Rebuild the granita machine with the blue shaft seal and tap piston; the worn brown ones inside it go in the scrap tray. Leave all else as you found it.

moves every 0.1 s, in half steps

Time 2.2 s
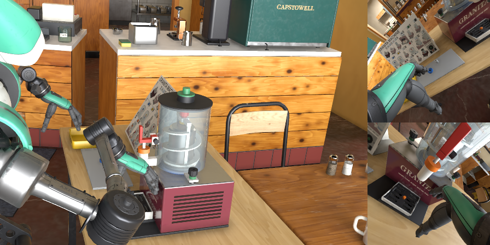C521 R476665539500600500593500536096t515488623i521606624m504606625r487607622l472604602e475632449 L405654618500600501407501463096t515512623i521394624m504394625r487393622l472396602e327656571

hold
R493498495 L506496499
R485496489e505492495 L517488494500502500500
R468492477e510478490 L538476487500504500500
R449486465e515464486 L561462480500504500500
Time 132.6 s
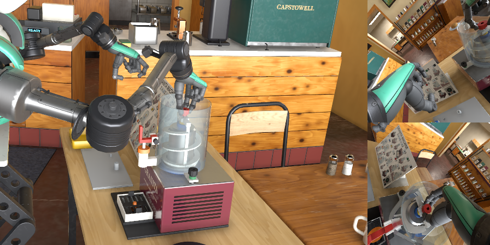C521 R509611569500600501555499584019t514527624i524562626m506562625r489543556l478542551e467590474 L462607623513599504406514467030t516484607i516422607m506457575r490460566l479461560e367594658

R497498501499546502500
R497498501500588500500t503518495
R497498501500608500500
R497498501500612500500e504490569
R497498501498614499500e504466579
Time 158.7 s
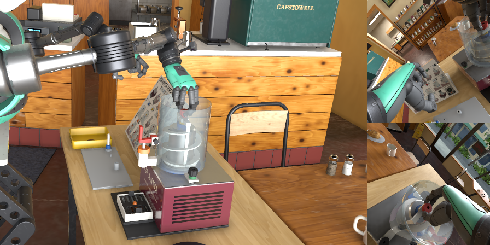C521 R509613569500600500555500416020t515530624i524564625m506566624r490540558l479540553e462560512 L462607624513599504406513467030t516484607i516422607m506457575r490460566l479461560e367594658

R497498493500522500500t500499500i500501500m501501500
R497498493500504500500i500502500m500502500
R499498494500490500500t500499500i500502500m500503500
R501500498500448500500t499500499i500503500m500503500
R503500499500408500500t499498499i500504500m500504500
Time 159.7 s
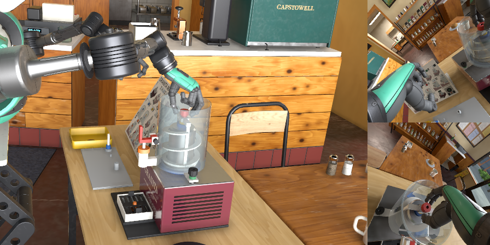C521 R509612568500600500600501507032t515524624i524571625m507571625r490540562l479540556e467556483 L462607623513599504406514467030t516484607i516422607m506457575r490460566l479461560e367594658

R497500501502388501500t500499501r500500502l500499502
R497500501502392501500r500500502l500500502
R500498500502400501500i500497499m500499500r500500503l500500502
R502498501503432499500t500505500i500494500m500496500
R502498501504470500500t500506500
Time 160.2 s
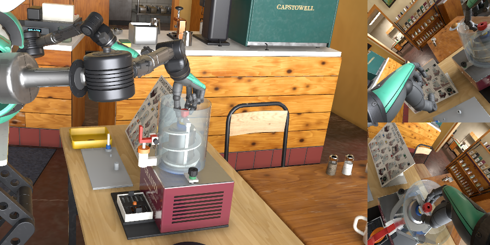C521 R509612568500600499558501582031t515523625i523569625m507570625r490540566l479539560e467563469 L462607623513599504406514467030t516484607i516422607m506457575r490460566l479461560e367594658

Ri500495500m500496500
Rt500505500i500500499m500501500
R498500499500498500500t500505500m500501500
R498500499500500500500i500501500
R498498499500530500500t500503499i500496500m500496499
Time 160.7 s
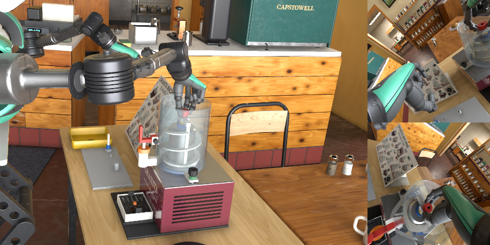C521 R508612569499600500555500584023t515530625i524568625m507569625r490540566l479539560e467564469 L462607623513599504406514467030t516484607i516422607m506457575r490460566l479461560e367594658

R498498499500568500500t501509497i499492499m500493498r500501498l500500498
R499500502500592500500t502515495i499490498m499490497r500500497l501500497e502478534
R500500500499604497500i498490497r500500497
R500498500499610497500t502515495i498490497m500491497r500500497l501501497
R501498498498612499500r500500497
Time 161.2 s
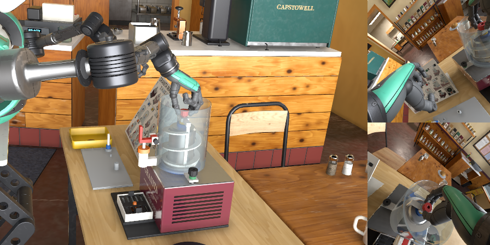C521 R508613569499600501599500517019t516532624i524566625m506566625r490540562l479539556e467558480 L462607624513599504406514467030t516484607i516422607m506457575r490460566l479461560e367594658

R501498498498612499500r500500497l500500498
R501496498498614499500r500500497l500500498
R500496496498614499500
R500496496498612499500t501517495m499494498r500501497l500501498
R498496496498590499500t500510497i499495499m500497499r500500499l500500499e469514589
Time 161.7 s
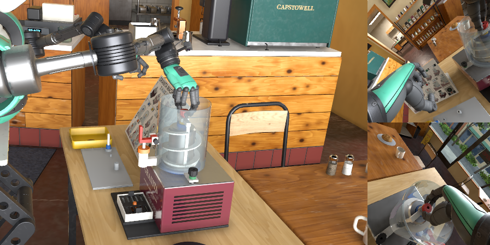C521 R509613569499600501564501423019t516530624i524565625m506565625r490540558l479540553e463560509 L462607624513599504406513467030t516484607i516422607m506457575r490460566l479461560e367594658

R498496496498548499500t500501500i500499500m501500500r500500501l500500501
R499496494t500499500i500501500m501501500
R499496494500502500500t500499500i500502500m500502500
R499498497500478500500t500499500i500503500m500503500
R501500498500436500500t499499499i500503500m500503500
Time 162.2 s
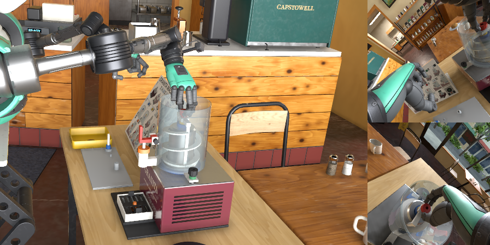C521 R508612569500600500551500414025t516527625i524568626m507567625r491540559l478540554e461561514 L462607623513599504406514467030t516484607i516422607m506457575r490460566l479461560e367594658

R501502498500402500500t499495499i500504500m500504500r500500502l500500502
R499500497502390501500r500499503
R497500498501388503500t499496500m499502500r500500502
R498498499501386503500r500500502l500500502
R497500501502386501500t499500501r500500502
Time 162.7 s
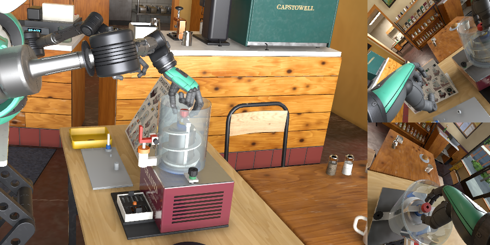C521 R508613568499600499600501494034t515522624i524571626m506571625r491540562l478540556e467556487 L462607623513599504406514467030t516484607i516422607m506457575r490460566l479461560e367594658

R499500502502388501500l500500502
R499500502502390501500t500501500r500500502
R500500500502396501500r499501502l501499502
R501498498503410499500t500505500i500496500m500498501
R500498500504444500500t500505500i500494500m500496501
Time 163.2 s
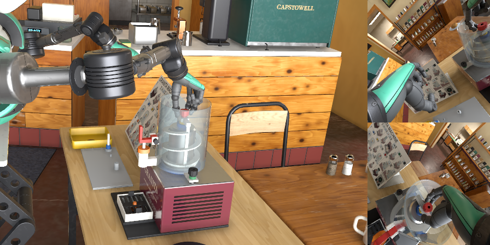C521 R508613568500600499568501573033t515523624i524571626m506571625r490540565l479539559e467562470 L462607623513599504406514467030t516484607i516422607m506457575r490460566l479461560e367594658

R502498501502478501500t500505500i500494500m500495500r500500501
R502498501502494501500t500505500i500494500m500494500
Rt500505500i499499500m500499500
Rt500502500
Rt500506498i499495498m500496498r500500499l500500499
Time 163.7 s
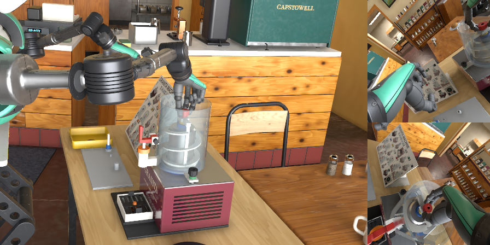C521 R508612569500600500554500584023t515529625i524566626m506567626r490540566l479539560e467564469 L462607623513599504406514467030t516484607i516422607m506457575r490460566l479461560e367594658

Rt501512496i499491498m500492497r500500497l500500498
Rt501516495i499488497m500489496l501500497
Rr500500497
Rt501513496i499491497m500492497r500500497l501501497
R501500498t500511497i499493498m500494498r500500497
Rr500500497l500500498
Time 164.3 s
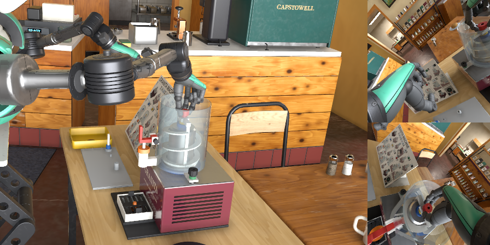C521 R509613569499600500554500584020t515530624i524564625m507565625r490540561l479540555e467564469 L462607623513599504406514467030t516484607i516422607m506457575r490460566l479461560e367594658

Rr500501497l500500498
Rl500500498
R498500499500524500500r500501498l500501498
R499500497498562499500r500501498l500501498
R501500498498588499500
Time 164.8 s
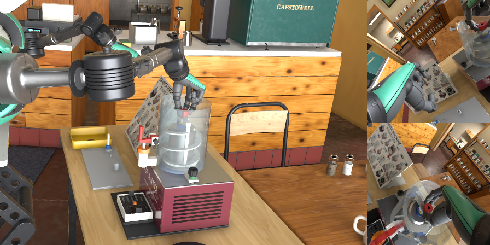C521 R508613569499600500570500571020t514530624i525564626m507566626r490541558l479540552e467561470 L462607623513599504406514467030t516484607i516422607m506457575r490460566l479461560e367594658

R501500498500602500500t502513496i498492498m499492497r500501499l500501499
R501498498500610500500t502515496m499491497r499501499
R502498497498612499500t503516495i498491497m499490496
R502498497499612497500t501514496m499492497r499501499
R500498496499612497500
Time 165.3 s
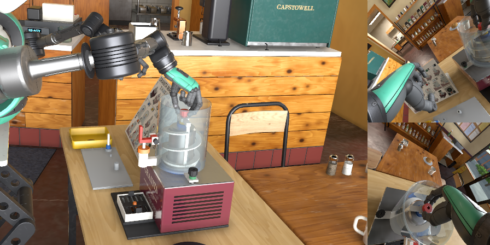C521 R509613569499600501598501480019t516530624i524563625m506565625r490542556l478541551e467556490 L462607624513599504406514467030t516484607i516422607m506457575r490460566l479461560e367594658

R500496496498614499500i498493498
R500496496498612499500t501517495i498492498
R499496494498598499500t500512497i499495499m500495499e472538596
R497496493500558500500t500503500i500499500m500499500
R497498493t500499500i500501500m500501500
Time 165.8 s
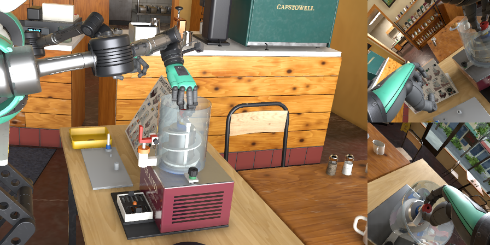C521 R509613569500600500547500412020t516528625i524563626m506565626r489543556l478541551e461563514 L463607624513599504406513467030t516484607i516422607m506457575r490460566l479461560e367594658

R498498496500502500500t500499500i500502500m500502500
R499498497500486500500t500499499i500503499m500503499
R500500500500444500500i500503500m500503500e517468447 Le499500502
R501500498499406502500t499496499i500506500m500505500r500499502l500499502
R499502497499390502500r501497503l501497503
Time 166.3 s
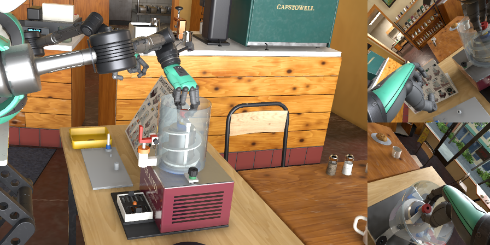C521 R509613569500600500575500434028t516525624i524568625m506568625r489542556l478541551e464558505 L462607624513599504406514467030t516484607i516422607m506457575r490460566l479461560e367594658

R498500499501388503500r500498506l501498505
R497498498502388501500r500499504e517504392
R497498501502388501500m501500500r500500503
R499500502502388501500i499500500r500500502l500500502
R499500502502390501500t499500500r500500502
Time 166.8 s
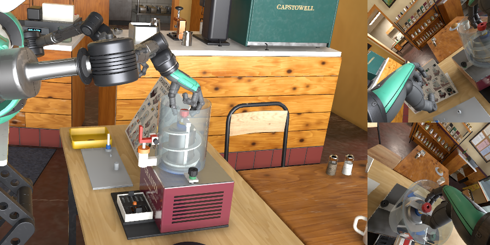C521 R508613569500600499595501530034t516522624i524571625m506571625r490540562l478539557e467558478 L462607623513599504406514467030t516484607i516422607m506457575r490460566l479461560e367594658

R500500500502394501500r500500502l500500502
R500498500502404501500t500501500i500498500m500498500r500500503l501500502
R503498499504438500500t500504500i500495500m500495500
R502498501504474500500i500495500
R500498500502494501500t500504501i500495500m500495500
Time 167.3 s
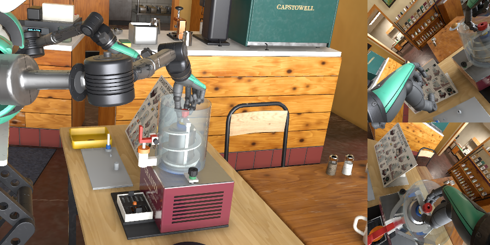C521 R509613569500600500555500583028t515525624i524567626m507568626r490540566l479539559e467564469 L462607623513599504406514467030t516484607i516422607m506457575r490460566l479461560e367594658

Rt500503501i500499500m500501500
Rt500504500
R498500499500504500500t500506500i500501500
R500500500500534500500t500506500
R500500500500568500500
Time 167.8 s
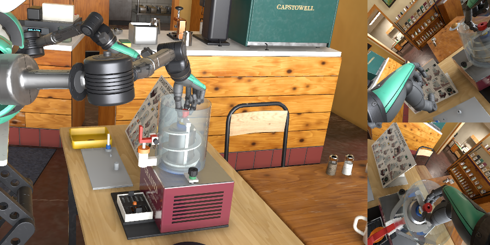C521 R509613568500600500558500581023t515530625i524568626m507569626r490540566l479539559e467563469 L462607623513599504406514467030t516484607i516422607m506457575r490460566l479461560e367594658

R500498500500592500500t500503499i500496499m500497499e502478537
R499498502498606499500t502509497i499492498m499494498r500500498l500501498
R501498503498612499500t503515494i498489497m499492497r500500497l500500497
R501496503499612497500t504516494i498489497
R502496501499612497500t504517494r500500497l501500498
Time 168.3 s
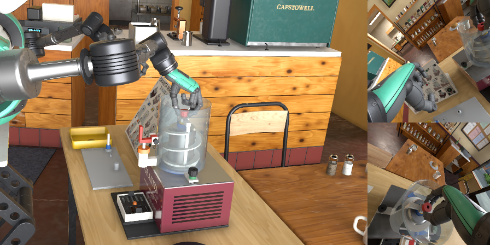C521 R508613569499600501600501504019t514531624i524566625m506565624r490540564l479539557e467558486 L462607623513599504406514467030t516484607i516422607m506457575r490460566l479461560e367594658

R503496499498614499500r500500497l501501498
R503496499498614499500m500496499l501501498
R503496499498614499500t504518494r500500497l500500498e467512614
R501496498498588499500t502509498i499496499m500498500r500500499l500500499
R502494497498544499500t501500500i500501500m500500499r500500501l500500501
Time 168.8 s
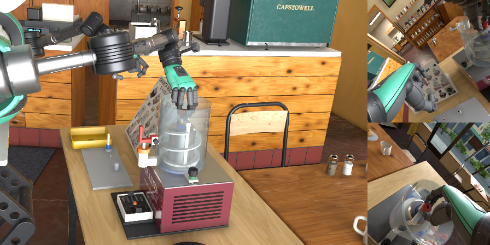C521 R508613569500600501551501414019t513531624i524565625m506564624r490540560l479540554e461561513 L462607624513599504406514467030t516484607i516422607m506457575r490460566l479461560e367594658

Rt501499500i500501500m500501500
R500496496500502500500t501499500i500502500m500502500
R501498498500476500500t501500499i500503500m500503500
R502500501499432502500t501500499i500503500m500503500
R501500498499400502500t501496499i500504500m500504500r500500502l500500502
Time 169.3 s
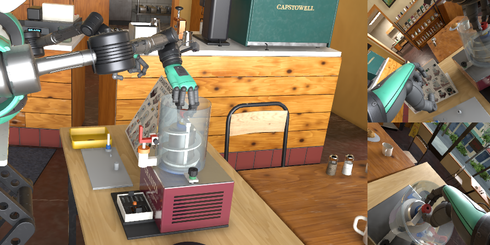C521 R509613569500600500558500418026t513527624i524568625m506567624r490540561l479540555e463559509 L462607623513599504406514467030t516484607i516422607m506457575r490460566l479461560e367594658

R498500496499390502500t501495500m500503501
R498500496502388501500m500503501r500500502
R498500499502388501500t501499501r500500502l500500502
R497500501501388503500r500500502
R497500501501388503500r500500502
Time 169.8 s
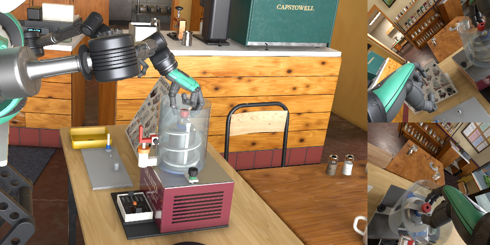C521 R509613569500600500599501517034t515522625i524571625m506571625r490540565l478540558e467557481 L462607623513599504406514467030t516484607i516422607m506457575r490460566l479461560e367594658

R497502501502392501500e498522425
R500500500502400501500l501499501
R502500501502414501500t500504500i500497500m501497500
R502498501504446500500t500506500i500495500m501495500
R500500500502478501500t500506500i500495500m500495500
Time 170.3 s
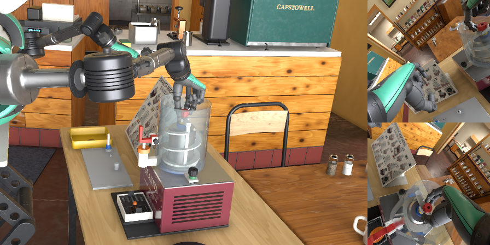C521 R509613569500600500556500583028t515526625i524569625m507569625r490540566l479539560e467563469 L462607623513599504406514467030t516484607i516422607m506457575r490460566l479461560e367594658

Rt500506500i500495500m500495500
R500500500t500505500i500495500m499500500
Rt500502500i500495500m500501500
Rt500505498i500498499m500496499
R501500498500508500500t501511496i499496498m500493498r500500497l500500498
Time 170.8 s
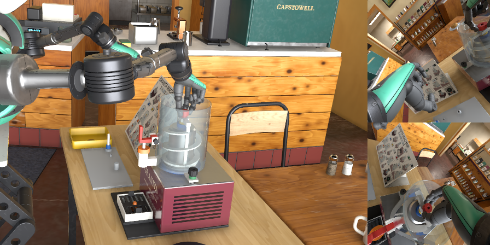C521 R509613569500600500555500584021t515530625i524565626m506567626r490540566l479539560e467563469 L462607623513599504406514467030t516484607i516422607m506457575r490460566l479461560e367594658

R500500500500542500500t500508497i499497498m500495498
R498500499500576500500t501510497i499495499m500495498r500500497l501500497
R498498499501596498500t501511497m500494498r500500497
R501498498501606498500t501512497i499493499m500493498r500500497l501501497
R503498499498612499500t501514496i499492497m499491497r500500497
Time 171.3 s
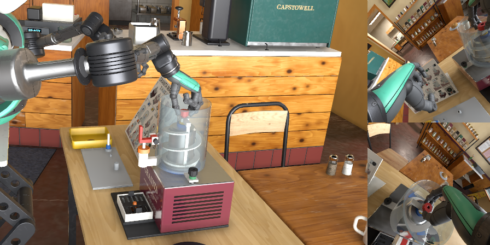C521 R508613569499600501598501521019t516531624i524565626m507566625r491540561l479540555e467557477 L462607624513599504406514467030t516484607i516422607m506457575r490460566l479461560e367594658

R501498498498614499500t501516495i498491497r500500497l500500498
R501498498498614499500r500501497l500500498
R502496497498612499500t500517495i498493498l500500498
R500496496498612499500l500501498
R500496496499610497500t500515495m500494497
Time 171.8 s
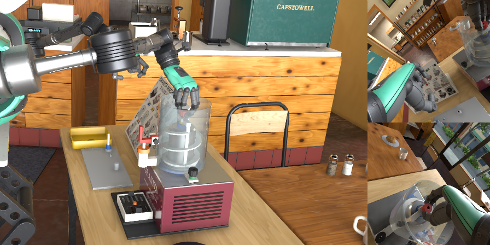C521 R509613569499600500567501426019t516530624i523564625m506565625r491541557l479540552e464558505 L462607624513599504406513467030t516484607i516422607m506457575r490460566l479461560e367594658

R499496494499580497500t500507498i500497499m500497499l500501500e476534575
R499496494500536500500t501500500i500501500m500501500l500499501 Le502504497
Rt500499500m500501500l500499501
R498498496500500500500t500499500i500502500m500502500
Rt500500499i500503500m500503500
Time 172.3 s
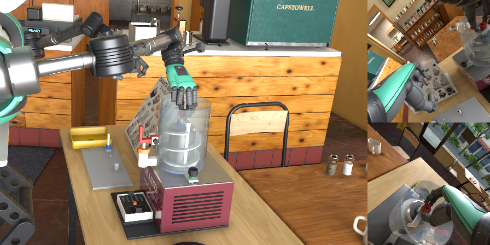C521 R509613569500600500545500411025t517526625i524566625m506567625r491541557l478540553e461563515 L462607623513599504406513467030t516484607i516422607m506457575r490460566l479461560e367595658

Rt499498499i500504500m500504500
Rt499496499i500505500m500504500r500499504l500500502
Rt498495500
R498498499500498500500t499497500l500500504
R500498500500468500500r499501504e510474469 Le500500500
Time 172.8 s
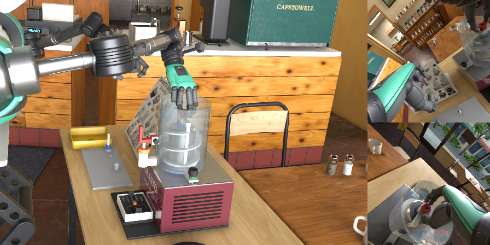C521 R509613569500600500546500411034t515522624i524571625m506571625r491540561l478539555e461563515 L462607623513599504406514467030t516484607i516422607m506457575r490460566l479461560e367595658

R501500498500424500500l500500503
R500500496499398502500r500501503
R499500497499390502500r500500502l500500502
R498500499502390501500l501500501
R497500501502390501500l501500501
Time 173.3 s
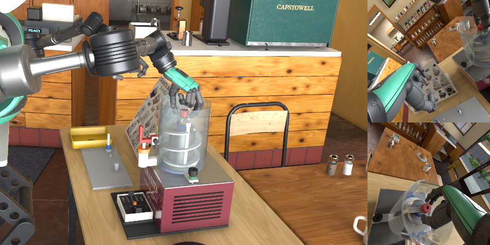C521 R509613569500600500599500489034t515522624i524571625m506571625r490540565l479539559e466556491 L462607623513599504406514467030t516484607i516422607m506457575r490460566l479461560e367595658

R499500502502388501500r500500501
R500498500502388501500
R501498498502394501500
R501500498502400501500
R502498501502420501500t500504500i500496500m500495500
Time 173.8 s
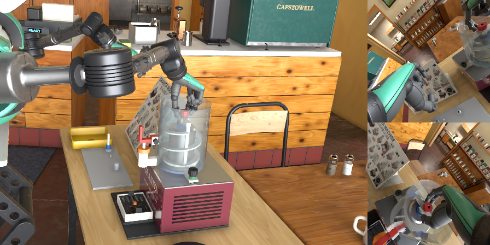C521 R508613568500600499565501576034t515522624i524571625m506571625r490540566l479539559e467561470 L462607623513599504406514467030t516484607i516422607m506457575r490460566l479461560e367595658

R503498502502458501500
R502500501502488501500m500495500
Rt500503500i500496500m500495500
R501500498502500501500t500503500m501500500
Rt500503500i500496500
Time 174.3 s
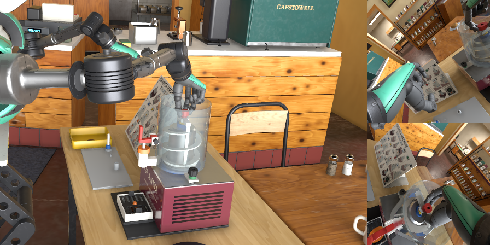C521 R509613569500600500556500583024t515527624i524566625m506567626r490540566l479539559e467563469 L462607623513599504406514467030t516484607i516422607m506457575r490460566l479461560e367595658

R499500497500516500500t500503500i500501500m500501499
R498500499500552500500t500503500
R498500499500584500500t500504500
R499498502498600499500t500499500i500499500
R501498503498610499500t501505499i499495499m500497499r500500499l500500499
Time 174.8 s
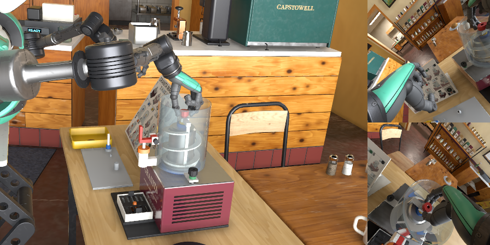C521 R508613569499600500594501534023t515530624i524568626m506568625r490540566l479539559e467558475 L462607623513599504406514467030t516484607i516422607m506457575r490460566l479461560e367595658

R502498501499614497500t501511496i499492498m500493498r500500497l500500497
R501498498499614497500t501516495i498491497m500492497
R501496498498614499500t503515495i499492498m500495498r500500497
R502496501498606499500t505516495r500500497l501501498
R500496500498566499500m499496499l501501498
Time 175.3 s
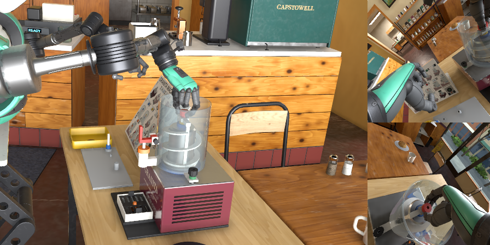C521 R508613569500600501580501440019t511531623i524564625m507565624r490540562l479540556e465558500 L462607624513599504406514467030t516484607i516422607m506457575r490460566l479461560e367595658

R501496498498524499500t508516496m499495499r500500497l501501498
Rr500500497l500500498
R500496496500502500500
Rt510516495r500501497l500500498
hold
Rt507513497i498495499m500497499
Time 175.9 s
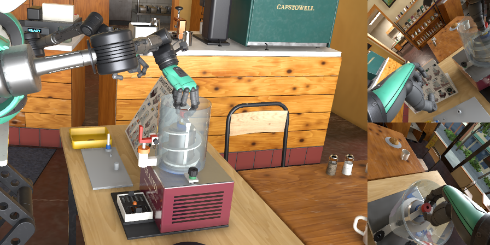C521 R508613569500600500577500436018t512531624i525565625m506564624r490541557l479541552e464558503 L462607624513599504406514467030t516484607i516422607m506457575r490460566l479461560e367595658

Rt502504499i499498499m500499499r500499501
Rt500499500i500501500m500501500l500500501
R503498499t500499500
R502498501500494500500t500499500i500502500m500502500
R500500500499454502500t501499500i500503500m500503500
R500500500499412502500t502495500i500505500m500506500r500500502l500500501
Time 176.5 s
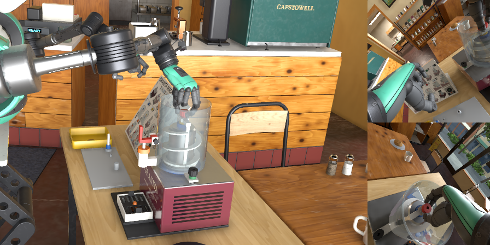C521 R509613569500600500585500447024t511527624i524567625m506566624r490540558l478541553e465557500 L462607624513599504406514467030t516484607i516422607m506457575r490460566l479461560e367595658

R499500497500392500500t503494500m500504501l500500503
R498500496502388501500t503496500m500503501r500501504
R497500498501388503500i499501500r500500504l500500503
R497500501502388501500m501501500r500500504
R499500502502392501500t501500500l500500502
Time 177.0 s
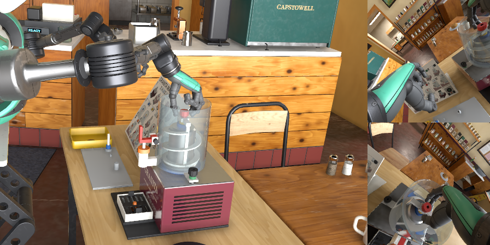C521 R509613568499600499594501534033t514522624i524571625m506571625r491540563l478540556e467559475 L462607623513599504406514467030t516484607i516422607m506457575r490460566l479461560e367595658

R499498502502400501500t501501500m500499500r499500503l501499503
R500498500503430499500t501505500i500496500m500495500
R500498500503468499500r500500501
Rt500504500i500496500m500495500
R499500502502498501500t500504500i500496500m500500501
